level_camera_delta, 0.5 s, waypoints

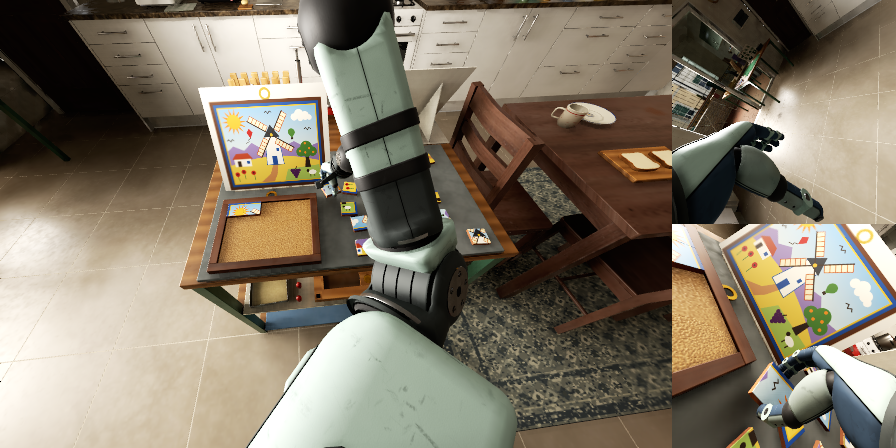R -17 504 492, 0 100 -2, -44 2 90, 45, tips 13 10 104, 20 68 105, 6 68 105, -8 36 46. L -547 315 -136, 0 100 0, 88 0 -47, 81, tips 13 10 103, 18 -89 104, 3 -89 105, -11 -90 102. Base. Head -53 55. Camera 576, 0 82 57, 100 0 0

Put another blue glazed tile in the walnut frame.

R361498458500428502485t500514499i499494499m500493498r500500500 L500500500 B500500500 E501500
